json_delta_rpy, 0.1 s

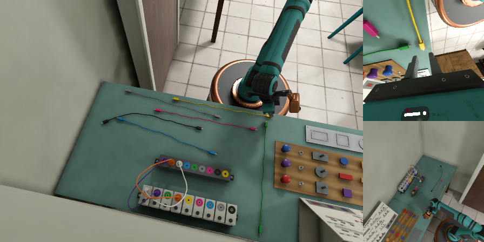R 377 166 58, -19 43 -88, -91 -40 0, 28. Camera 1043 87 1002, -35 -23 -91, -59 81 2

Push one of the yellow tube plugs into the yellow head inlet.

{"arm": {"position": {"x": 0.8, "y": -0.7, "z": -8.3}, "rotation": {"roll": 5.1, "pitch": 2.1, "yaw": 0.1}}}
